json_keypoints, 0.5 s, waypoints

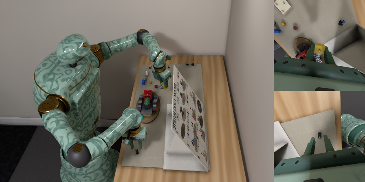R 467 -180 65, 0 -1 -100, -98 -18 0, 29. L 512 232 138, 9 14 -98, 82 -58 -1, 30. Base. Camera 835 -980 1152, -29 71 -64, 95 30 -10
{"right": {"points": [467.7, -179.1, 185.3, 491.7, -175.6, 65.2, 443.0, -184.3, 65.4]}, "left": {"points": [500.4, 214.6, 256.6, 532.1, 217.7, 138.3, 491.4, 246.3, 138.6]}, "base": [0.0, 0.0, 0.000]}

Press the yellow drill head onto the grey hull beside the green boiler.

{"right": {"points": [467.7, -179.1, 185.3, 492.0, -175.5, 65.2, 442.8, -184.3, 65.4]}, "left": {"points": [458.0, 108.4, 287.3, 469.6, 127.2, 168.9, 449.5, 129.4, 169.0]}, "base": [-0.1, 0.0, 0.000]}
